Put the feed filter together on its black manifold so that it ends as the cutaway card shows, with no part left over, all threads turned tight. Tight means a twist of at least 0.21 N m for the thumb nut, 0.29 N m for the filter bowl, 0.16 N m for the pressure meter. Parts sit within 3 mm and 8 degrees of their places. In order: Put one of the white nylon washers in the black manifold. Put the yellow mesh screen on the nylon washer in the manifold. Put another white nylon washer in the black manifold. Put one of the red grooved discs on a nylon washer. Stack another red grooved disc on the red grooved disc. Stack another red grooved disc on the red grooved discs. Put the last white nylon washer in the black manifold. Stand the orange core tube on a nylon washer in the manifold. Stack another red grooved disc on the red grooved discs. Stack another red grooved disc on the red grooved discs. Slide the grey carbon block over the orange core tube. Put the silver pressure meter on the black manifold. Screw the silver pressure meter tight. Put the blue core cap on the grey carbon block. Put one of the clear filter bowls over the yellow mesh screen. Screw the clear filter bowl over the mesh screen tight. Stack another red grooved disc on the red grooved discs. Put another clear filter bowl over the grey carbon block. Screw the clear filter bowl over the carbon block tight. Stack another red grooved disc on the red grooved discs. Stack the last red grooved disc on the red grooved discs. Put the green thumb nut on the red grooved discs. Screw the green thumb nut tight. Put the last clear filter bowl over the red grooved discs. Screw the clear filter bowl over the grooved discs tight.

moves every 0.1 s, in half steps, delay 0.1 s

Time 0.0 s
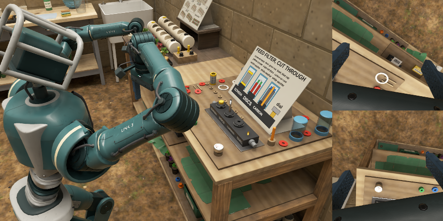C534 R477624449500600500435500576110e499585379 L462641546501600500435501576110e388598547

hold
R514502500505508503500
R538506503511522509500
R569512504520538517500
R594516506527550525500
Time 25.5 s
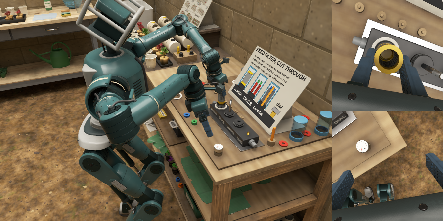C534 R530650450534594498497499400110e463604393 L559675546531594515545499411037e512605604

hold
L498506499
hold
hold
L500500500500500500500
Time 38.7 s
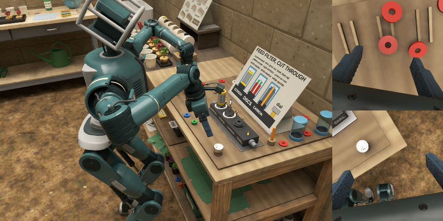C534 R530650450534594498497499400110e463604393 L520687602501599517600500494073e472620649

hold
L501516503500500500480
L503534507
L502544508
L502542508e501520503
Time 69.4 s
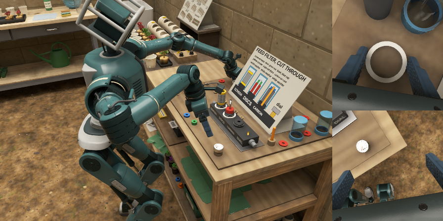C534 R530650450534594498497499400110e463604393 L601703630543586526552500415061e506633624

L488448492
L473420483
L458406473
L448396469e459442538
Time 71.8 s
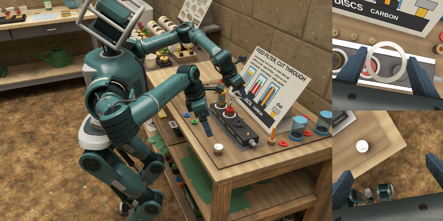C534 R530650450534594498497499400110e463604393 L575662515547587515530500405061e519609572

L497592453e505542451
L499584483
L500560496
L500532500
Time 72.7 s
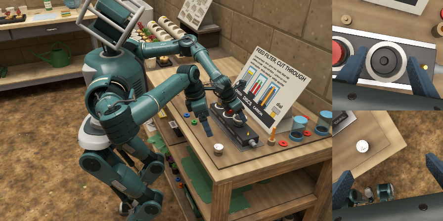C534 R530650450534594498497499400110e463604393 L575682506548587514529500404061e520618566

L499520502
L499518502
L499518502
L501520503
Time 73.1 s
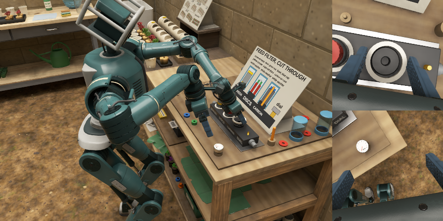C534 R530650450534594498497499400110e463604393 L575686506548587514529500404061e520620566

L502520501
L500520500
L498518499
L500518500
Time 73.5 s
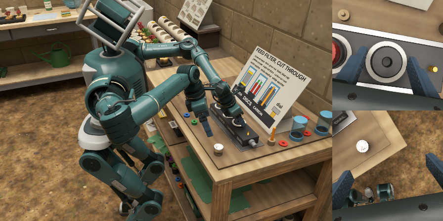C534 R530650450534594498497499400110e463604393 L575690507548587514529500404061e520622565

L500512500
L500504500
hold
hold
L500502500500500500512
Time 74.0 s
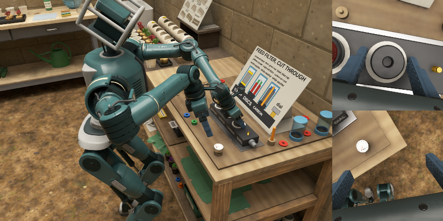C534 R530650450534594498497499400110e463604393 L575691506548586514529500404061e520623565

hold
hold
L500502500
hold
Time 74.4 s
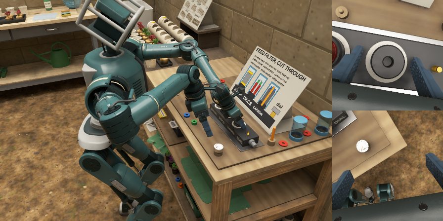C534 R530650450534594498497499400110e463604393 L575692506548586514529500404073e520623565

hold
R500500500500500500460 L500478500
R500500500500500500460 L499450502
R500500500500500500460 L497416508
R503500502500500500460 L491402521
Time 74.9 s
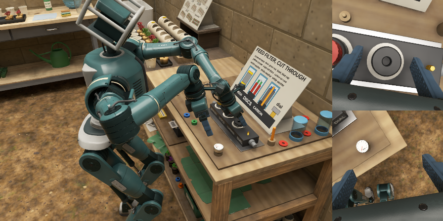C534 R530650450534594498497499400087e463604393 L574679507548586514528500404073e520618567

R523508512500500500462 L481396540499504502500
R547516523 L469406559500508504500
R578528538 L461418579500512507500
R597534548500502500500 L454432589499512509500
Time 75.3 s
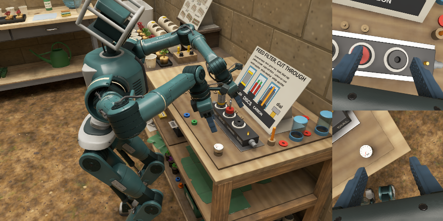C534 R539653454534594498497499400055e472601398 L568662518547588511523500403073e518606583

R610538554e597478572 L452442597499512509500
R614538556e593490577 L449452601500512507500
R615540558501502498500e592504583 L446460603500512507500
R614540556e586518584 L445470605500510507500
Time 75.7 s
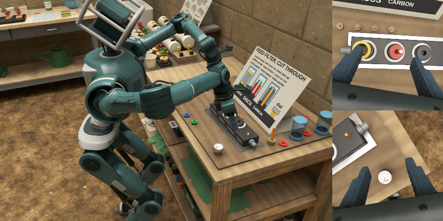C534 R566662468533594498495499400053e492599414 L556650542543590506513500401073e510601607

R616538556e582528591 L445480607501512510500
R616538556e576538596 L444490609501512510500
R613538554501502498500e568546601 L443500611499512509500
R603536550 L443506611499512509500
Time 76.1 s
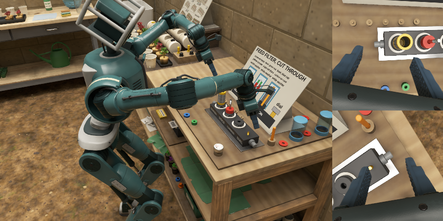C534 R587669478533594498494500400053e508606434 L546648562539592503506500400073e495604629

R584528540 L445510605499512509500
R561520527 L450514596500510507500e413538572
R535508513 L458514576501508506500
R512502503 L471510553501506506500
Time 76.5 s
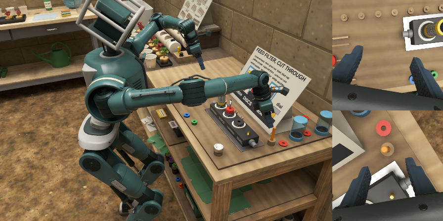C534 R600673484534594498494500400053e515615450 L535651582535594499497500400073e478612645

L484506528
hold
hold
L501500498500500500500
R503502499500500500474
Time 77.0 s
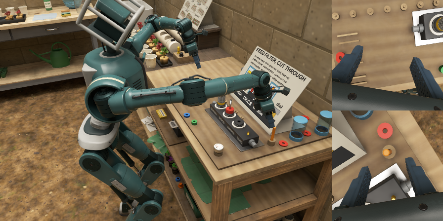C534 R600673484534594498494500400053e515615450 L534651585534594499497500400073e475614647

R507516500
R514532500498502499500
R517536499
R514530500
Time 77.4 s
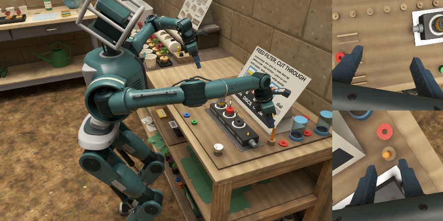C534 R602677484534594497493500400027e516619452 L534651585534594499497500400073e475614647

R510526499
R510528499
R510528499
R510526499
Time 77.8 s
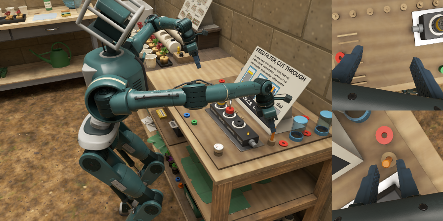C534 R605684484534594497493500400027e517623455 L534651585534594499497500400073e475614647

R504516500
hold
hold
hold
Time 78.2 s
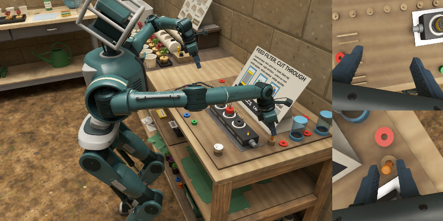C534 R605686484535594497493500400027e517625456 L534651585534594499497500400073e475614647

R501500498500500500480
hold
R500500500
hold
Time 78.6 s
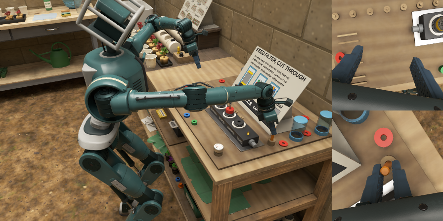C534 R605686484535594497493500400011e517625456 L534651585534594499497500400073e475614647

hold
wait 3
R502472501
R498442503500498500500
R474418519500492500500
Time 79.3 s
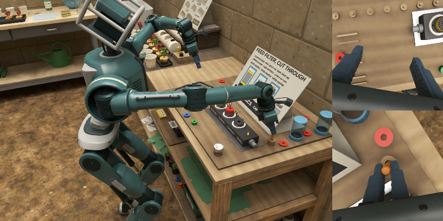C534 R606682484535594497493500400011e517622456 L534651585534594499497500400073e475614647

R447410537502486501500
R425414554502482501500
R411430561502480501500
R403464566502478501500
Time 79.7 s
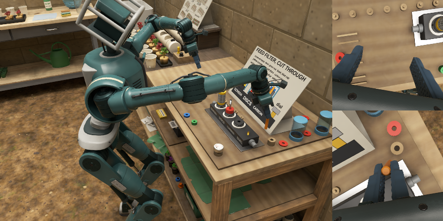C534 R591664494535594502506500400011e513607447 L534651585534594499497500400073e475614647

R403496566501478503500
R420516553501482503500e488478490
R443518540501486503500
R470514521
